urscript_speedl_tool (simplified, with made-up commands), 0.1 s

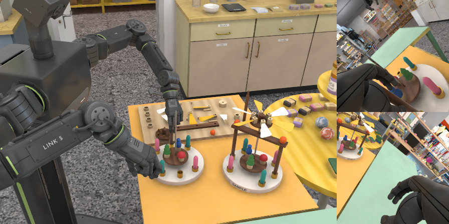R -66 575 587, 0 100 0, 100 0 -9, 30, tips 12 18 104, 20 61 105, 6 60 105, -8 34 55, -18 33 50. L 8 777 1047, 4 98 -17, -17 17 97, 38, tips 13 -14 104, 20 -65 106, 5 -65 106, -9 -34 56, -18 -33 50. Base. Camera 909, 0 56 83, 100 1 0

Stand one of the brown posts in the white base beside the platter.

right: speedl(in_tool([0.001, 0.004, 0.001, 0.00, 0.00, 0.00]), a=5)
right: rq_move(160)
right: set_thumb([0.000, 0.000, 0.000])
right: set_index([0.000, 0.000, 0.000])
right: set_middle([0.000, 0.000, 0.000])
right: set_ring([0.000, 0.000, 0.000])
right: set_little([0.000, 0.000, 0.000])
left: speedl(in_tool([-0.005, -0.015, -0.086, 0.00, 0.00, 0.00]), a=5)
left: rq_move(135)
left: set_thumb([0.000, 0.000, 0.000])
left: set_index([0.000, 0.000, 0.000])
left: set_middle([0.000, 0.000, 0.000])
left: set_ring([0.000, 0.000, 0.000])
left: set_little([0.000, 0.000, 0.000])
set_base([0.000, 0.000, 0.00])
